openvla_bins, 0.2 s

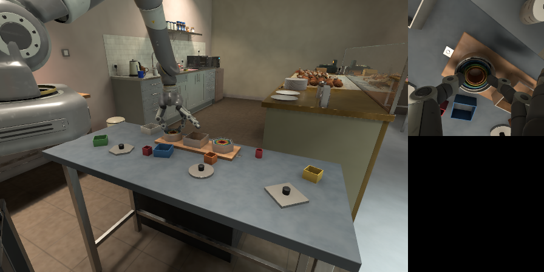R -152 -42 1020, 2 93 37, 100 -4 5, 42, tips 0 -34 176, 30 122 160, 0 31 178, -30 123 158. Base. Camera 1271, 0 -93 -38

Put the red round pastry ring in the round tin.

134 119 122 128 128 128 71 128 128 128 128 128 128 128 128 128 128 128 128 128 128 128
